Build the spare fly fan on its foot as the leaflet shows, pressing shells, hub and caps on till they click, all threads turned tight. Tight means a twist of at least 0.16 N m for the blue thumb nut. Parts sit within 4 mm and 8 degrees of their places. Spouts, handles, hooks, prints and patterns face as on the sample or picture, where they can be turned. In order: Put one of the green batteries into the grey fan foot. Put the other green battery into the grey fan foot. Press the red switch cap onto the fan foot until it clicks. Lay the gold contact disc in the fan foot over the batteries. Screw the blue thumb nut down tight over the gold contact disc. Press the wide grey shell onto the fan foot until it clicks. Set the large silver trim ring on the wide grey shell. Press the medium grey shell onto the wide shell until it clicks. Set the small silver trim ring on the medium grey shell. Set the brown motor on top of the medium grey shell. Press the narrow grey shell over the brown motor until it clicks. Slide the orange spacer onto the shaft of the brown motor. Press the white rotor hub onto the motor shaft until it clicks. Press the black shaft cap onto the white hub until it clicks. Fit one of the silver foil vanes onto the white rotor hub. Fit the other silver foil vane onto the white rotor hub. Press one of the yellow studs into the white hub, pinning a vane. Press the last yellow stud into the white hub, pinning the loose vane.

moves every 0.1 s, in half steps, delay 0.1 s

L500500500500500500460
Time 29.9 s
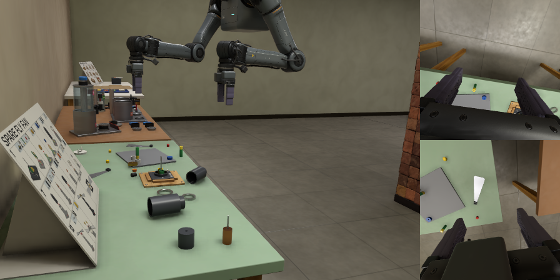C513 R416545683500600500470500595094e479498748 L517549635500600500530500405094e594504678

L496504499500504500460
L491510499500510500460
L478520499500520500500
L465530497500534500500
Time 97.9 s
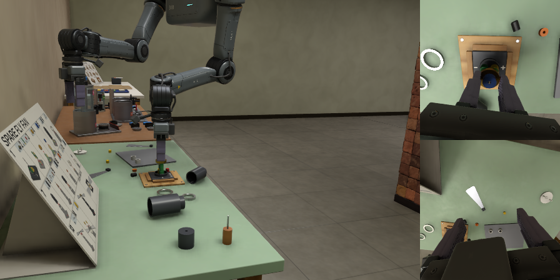C513 R383545571500600500439500579094e420498653 L460589556500600500486500599033e511514619

hold
hold
hold
hold
hold
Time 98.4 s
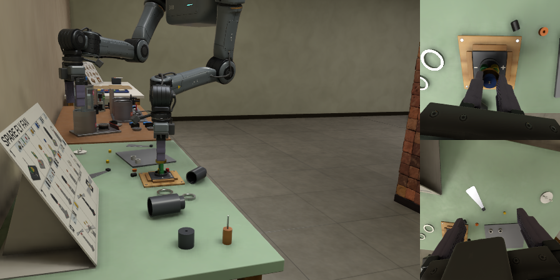C513 R383545571500600500439500579094e420498653 L460589556500600500487500599022e511514619

hold
hold
L500500500499510498500
L500500500500532500500
L500500500500558500500
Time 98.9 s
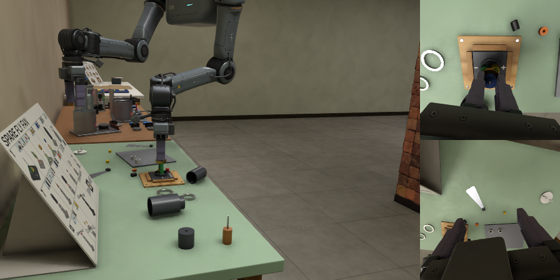C513 R383545571500600500439500579094e420498653 L460589556500600500493500600022e512514618

L500500500500584500500
L499500498500600500500
L500500500500604500500
L500500500500604500500
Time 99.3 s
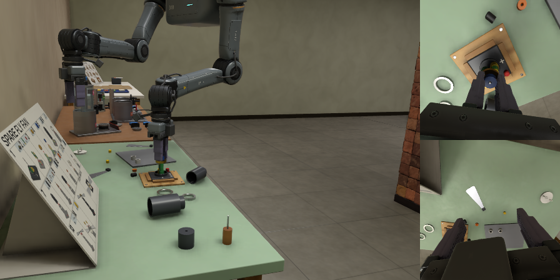C513 R383545571500600500439500579094e420498653 L460589556500600501556499583022e520514616

L500500500498604501500
L499500498500604500500
L499502498500604500500
L499500498501604502500
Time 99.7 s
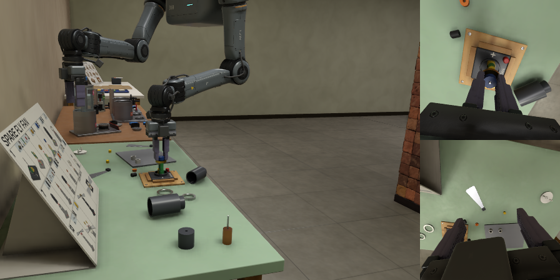C513 R383545571500600500439500579094e420498653 L460589556501600501598499518022e526514614

L499500498501604502500
L500502500498602501500
L500502500499602503500
L499502498501604502500
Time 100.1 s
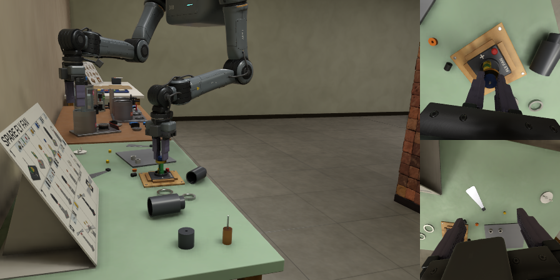C513 R383545571500600500439500579094e420498653 L460589556500600500581500442022e529514612

L497502499500604500500
L498502501500604500500
L498502501501604502500
L498502501501604502500e503502465
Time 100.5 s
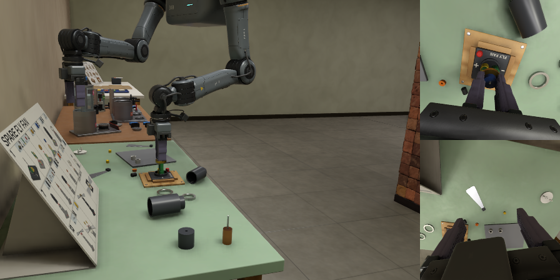C513 R383545571500600500439500579094e420498653 L460589556500600500515500401022e530514607

L498502501500604500500
L498502501500604500500
L500502500500604500500
L500502500500604500500
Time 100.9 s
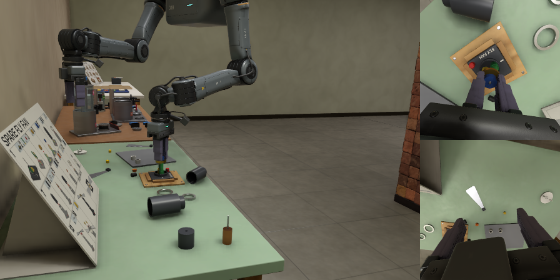C513 R383545571500600500439500579094e420498653 L460589556500600500439500420022e531514597

L498502501500604500500
L498502501500604500500
L498502501500604500500e508484432
L500502500500604500500
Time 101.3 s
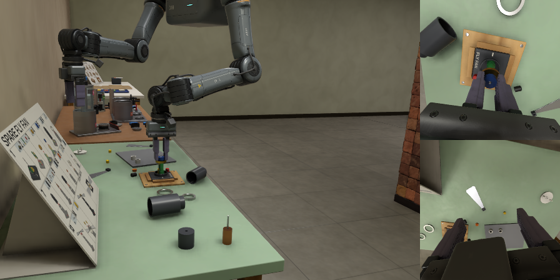C513 R383545571500600500439500579094e420498653 L460589556500600500401500489022e533511582

L500502500500604500500
L500502500500604500500e504474433
L500502500500602500500
L500502500500602500500
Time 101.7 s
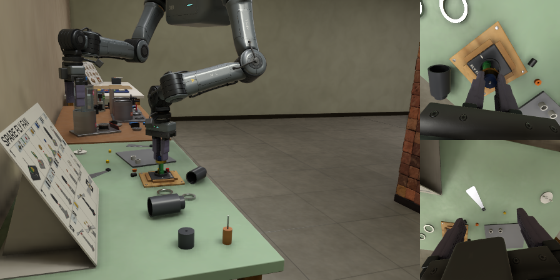C513 R383545571500600500439500579094e420498653 L460589556500600500423500563022e534506567

L500502500500604500500e496476451
L500502500500592500500
L500502500500570500500
L500502500500544500500
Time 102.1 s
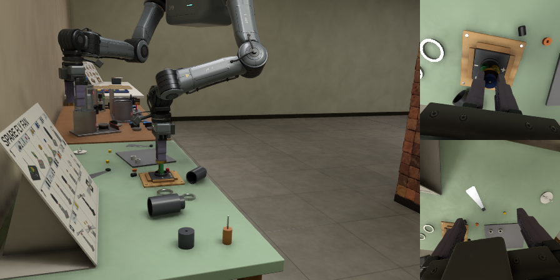C513 R383545571500600500439500579094e420498653 L460589556500600500484500599022e533501558

L500502500500518500500
hold
hold
L498502501500514500500
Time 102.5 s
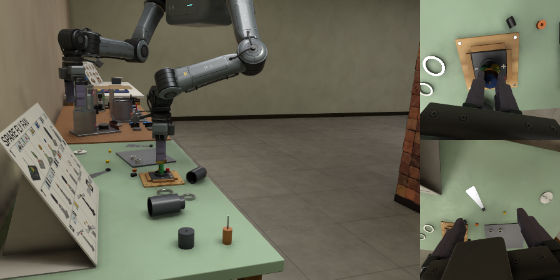C513 R383545571500600500439500579094e420498653 L460589556500600500498500600022e533500557

L498502501500534500500
L498502501500556500500
L498502501500576500500e495484479
L498502501500586500500
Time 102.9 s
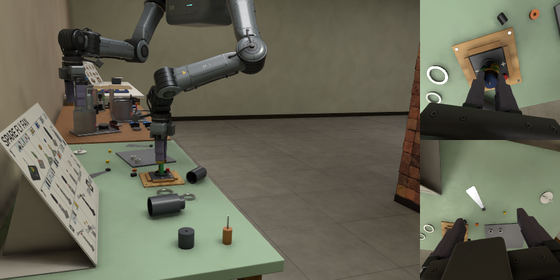C513 R383545571500600500439500579094e420498653 L460589556500600500531500595022e532497553

L498502501500584500500
L500502500500568500500
L499502498500546500500
L497502499500524500500
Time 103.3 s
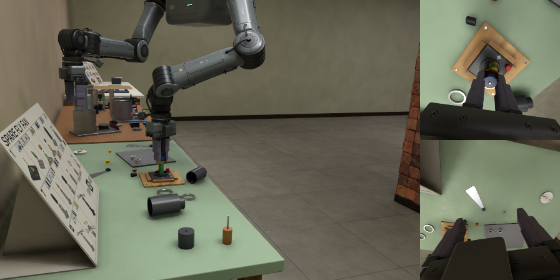C513 R383545571500600500439500579094e420498653 L460589556500600500576500565022e530494548

hold
hold
L497502499500502500540
L497502499500502500540
L497502499500502500540
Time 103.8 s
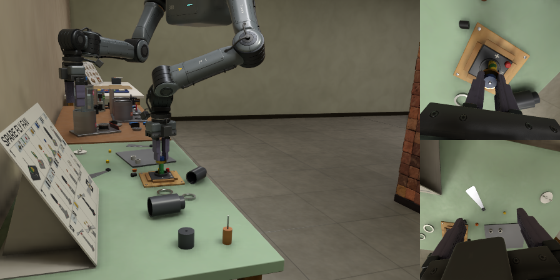C513 R383545571500600500439500579094e420498653 L460589556500600501580499560022e530493548

L497502499500500500540
L498500501500500500540
L496500499499500503527
hold
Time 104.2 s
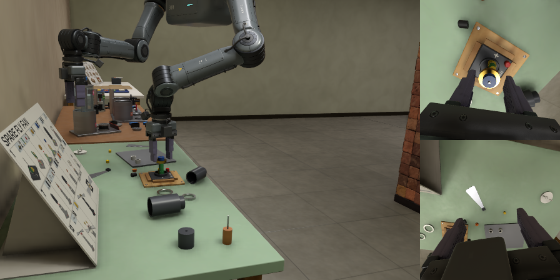C513 R383545571500600500439500579094e420498653 L460589556500600500580499559062e530493547

hold
hold
L498494501
L499486498e501502502
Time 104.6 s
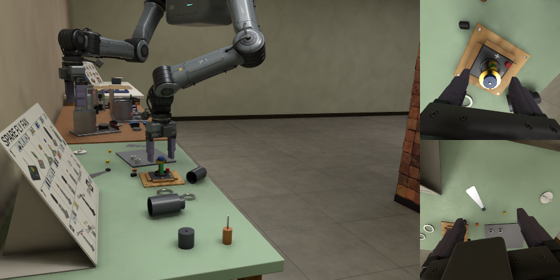C513 R383545571500600500439500579094e420498653 L460589556500600500580500559070e531493547

L500476494500496500500
L502470487499492503500
L503472467497482510500
L509478448495472515500
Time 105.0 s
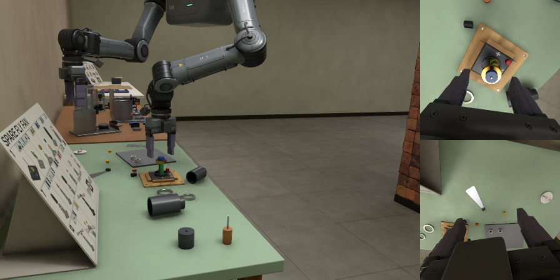C513 R383545571500600500439500579094e420498653 L460583554498600499578502563070e534491546

L513488428493462522500
L512496413495452529500
L511502405497448533500
L513506402499448534500e557474506
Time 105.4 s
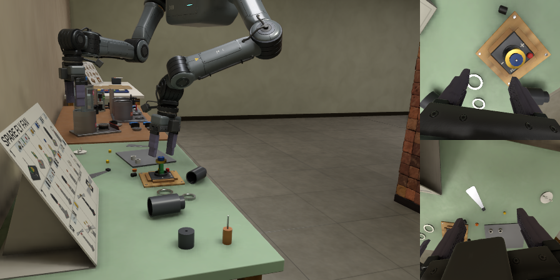C513 R383545571500600500439500579094e420498653 L462581537481598492552517584070e548483544

L513510402502450535500e546482511
L514512402502450535500e535490515
L514512402504452537500e525500517
L515514404509452539500
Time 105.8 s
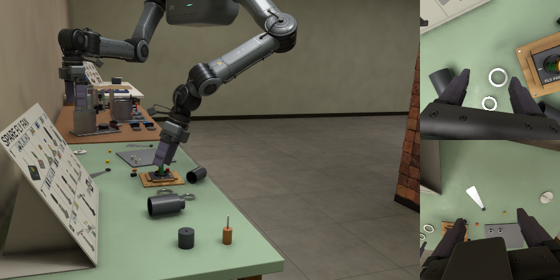C513 R383545571500600500439500579094e420498653 L465583516462591483512523596070e555481547

L515512404512454540500
L513512404514456540500
L513510415513462538500
L509508429511468532500
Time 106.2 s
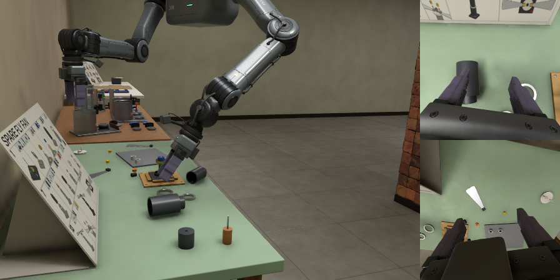C513 R383545571500600500439500579094e420498653 L468586495443578475473511596070e554486550

L508508451510478522500
L504504469506488513500
L502500487502494506500
L501500497
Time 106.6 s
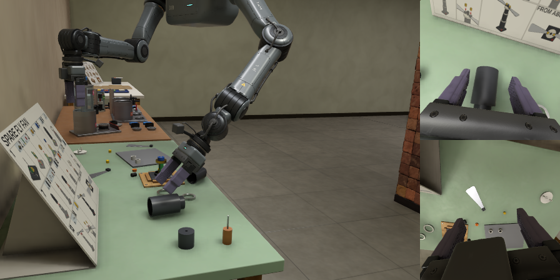C513 R383545571500600500439500579094e420498653 L470587485436571471459500591070e551489551

L501502502
hold
L500502500
L500510500
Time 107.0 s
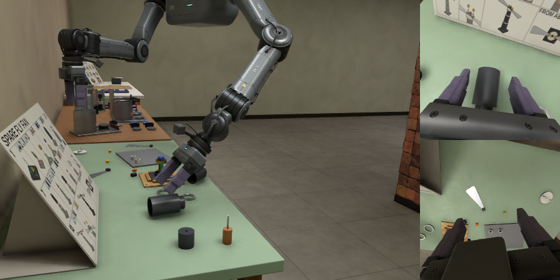C513 R383545571500600500439500579094e420498653 L470587485436571471459500591070e551489551

L498520501
L498534501
L500546500
L501546502
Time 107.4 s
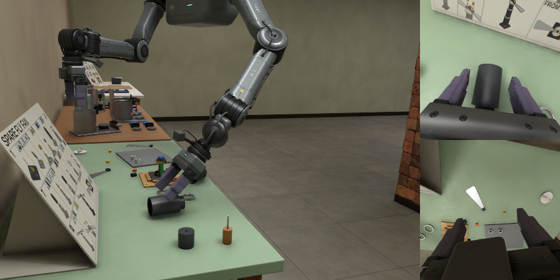C513 R383545571500600500439500579094e420498653 L470594485436571471459500591070e545492552

L500538500
L500526500500500500500
L500516500
hold
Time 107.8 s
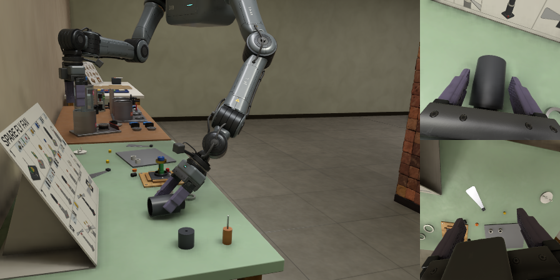C513 R383545571500600500439500579094e420498653 L470600485436571471459500591070e538495552

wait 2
L500500500500500500460
L500500500500500500460
L500500500500500500460
hold
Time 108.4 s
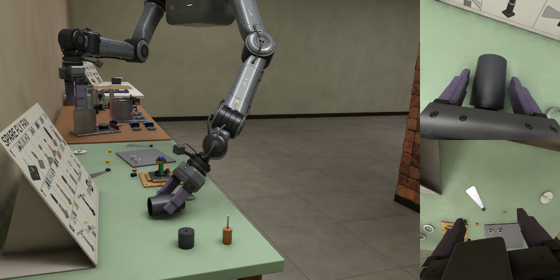C513 R383545571500600500439500579094e420498653 L470601485436571471459500591063e538495552

L500500500500500500460
L500500500500500500490
L500498500500500500490
L500492500500500500490
L501480502503498501500
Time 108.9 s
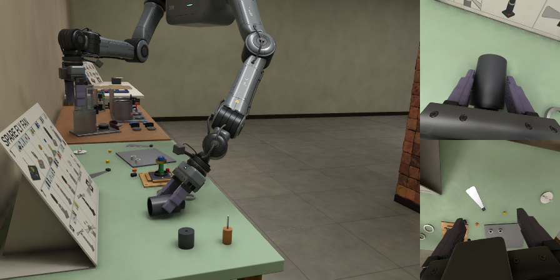C513 R383545571500600500439500579094e420498653 L470600485436571471459500591054e539495552

L499470504505494502500
L500466513513488506500e539494514
L496468525520480510500
L494472536528470514500
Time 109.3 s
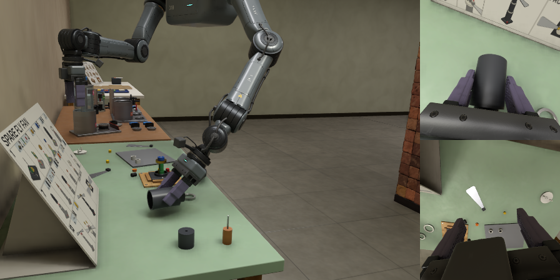C513 R383545571500600500439500579094e420498653 L470594487436571471452492588054e547494555

L494478544536462517500
L494482549540458518500
L492482549542458517500
L491482548540458518500
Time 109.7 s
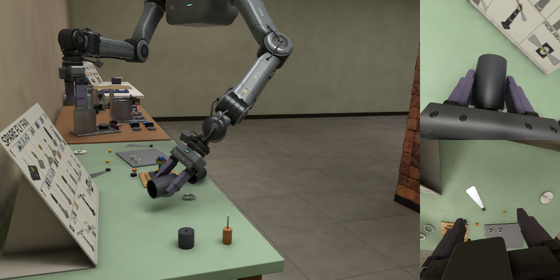C513 R383545571500600500439500579094e420498653 L468589497435571472433464564054e555495563

L494482549540458518500
L494482551542458517500
L494482549542458517500
L491484548542458517500e508520559
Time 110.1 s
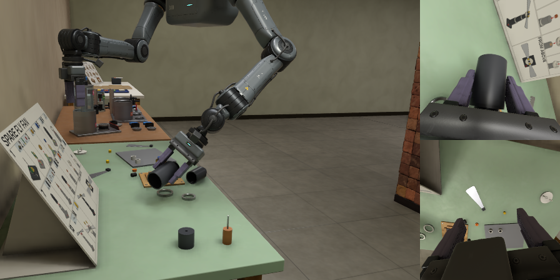C513 R383545571500600500439500579094e420498653 L467585508435571474424440525054e559498574

L492484549542458517500
L492482549542458517500
L494482549542458517500
L494482549541458515500
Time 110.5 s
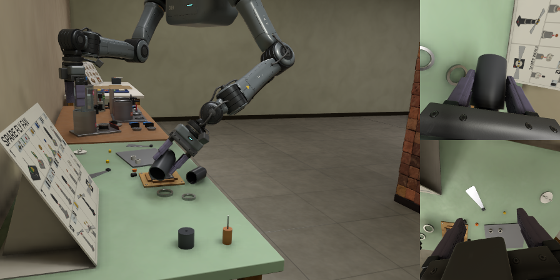C513 R383545571500600500439500579094e420498653 L465581519434571475432430479054e560502587

L492482549541458515500
L492482549542458517500
L493482547542456517500
L494484549541458515500e481510568
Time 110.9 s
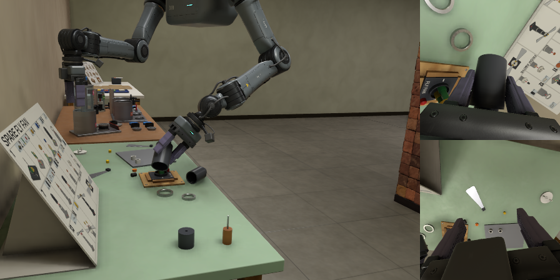C513 R383545571500600500439500579094e420498653 L464577530433571476454436438054e559504601

L492486549541458515500
L490490550543458515500
L492494551543458515500
L492496551541458515500
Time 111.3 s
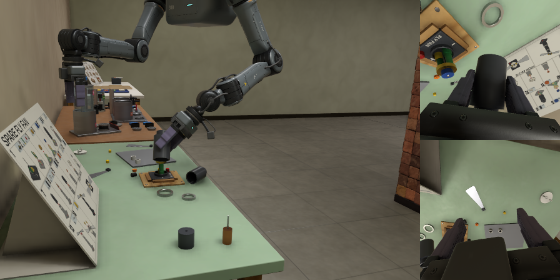C513 R383545571500600500439500579094e420498653 L462574541433571477485458411054e554506616

L492498551541458515500
L494500549541460513500
L494500542536466511500
L495500534527474510500
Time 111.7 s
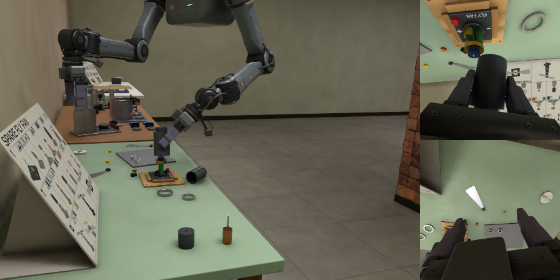C513 R383545571500600500439500579094e420498653 L461574551433571478515484402054e550505626

L497500522517482507500
L498500511510490503500
hold
hold
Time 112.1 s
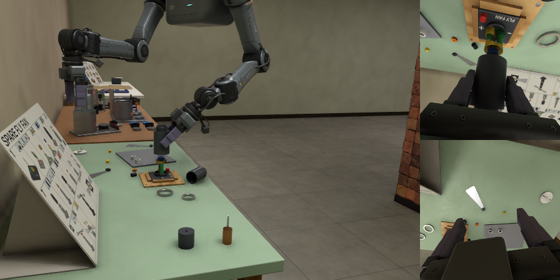C513 R383545571500600500439500579094e420498653 L460574556432571478530500405054e547504632

L500500500
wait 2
L500504500
L500508500
L498510501
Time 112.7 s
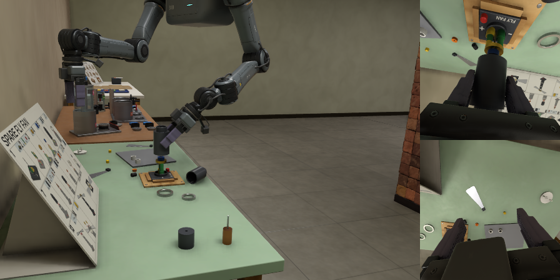C513 R383545571500600500439500579094e420498653 L460575556432571479530500405054e547504632

L498514501
L500520500
L502526499
L500536500e485508495
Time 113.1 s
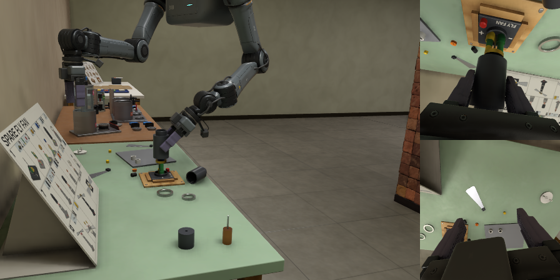C513 R383545571500600500439500579094e420498653 L460580556432570479530500405054e546505631

L500544500
L500546500
L502542499
L502536499
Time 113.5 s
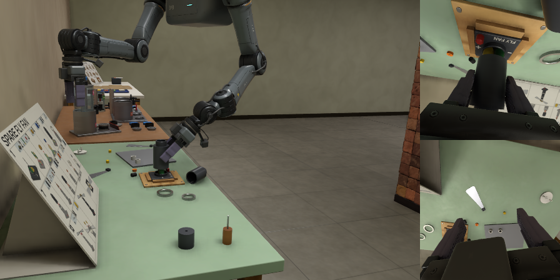C513 R383545571500600500439500579094e420498653 L460589556432570479530500405054e543507629

L501530502501500497500
L503526503
L505522502501500497500
L508524504503498497500
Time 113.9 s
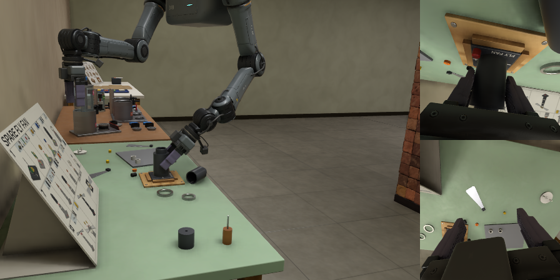C513 R383545571500600500439500579094e420498653 L460594556432571479530500405054e542508627

L508530506
L511536507504498494500
L511538507
hold
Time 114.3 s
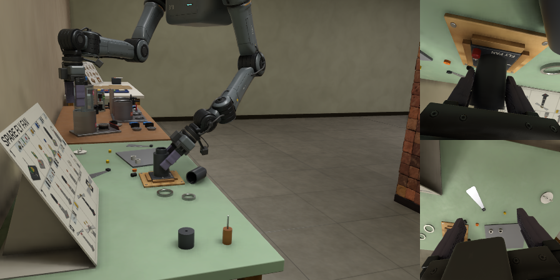C513 R383545570500600500439500579094e420498653 L460594556432570479530500405054e542508627

hold
L506520504502498493500
L503504501501500496500
L502496499
L500492500
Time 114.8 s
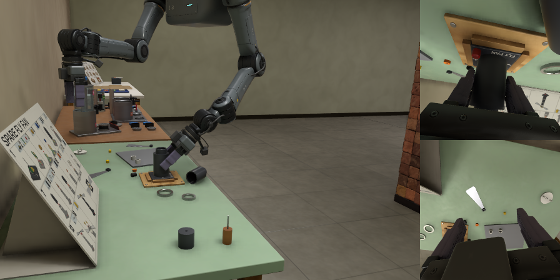C513 R383545571500600500439500579094e420498653 L460594556432570479530500405054e543508627

L502492499
hold
L502498499
hold
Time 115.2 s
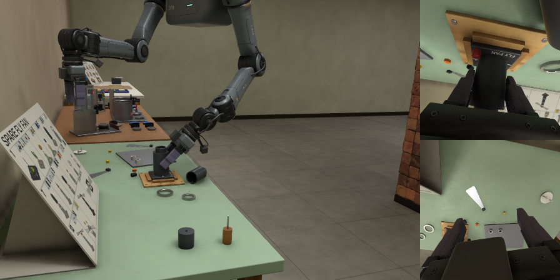C513 R383545571500600500439500579094e420498653 L460593556433571479530500405054e543508627

hold
L502502499
L502506499
L503508501
L501506502
hold
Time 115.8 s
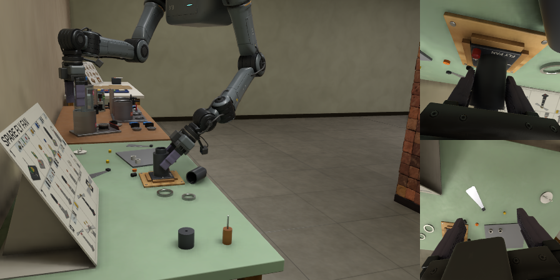C513 R383545571500600500439500579094e420498653 L460594556432570479530500405054e542508626

hold
L501504502499500498514
hold
hold
L500502500
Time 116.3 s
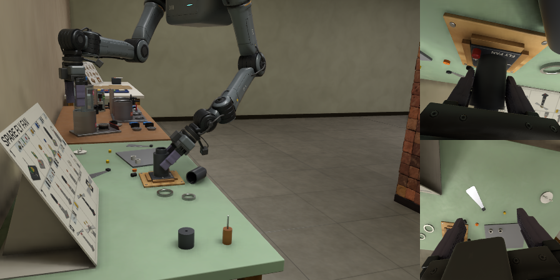C513 R383545571500600500439500579094e420498653 L460594556432570479530500405067e542508627

hold
L500494500
L500486500
L500472500
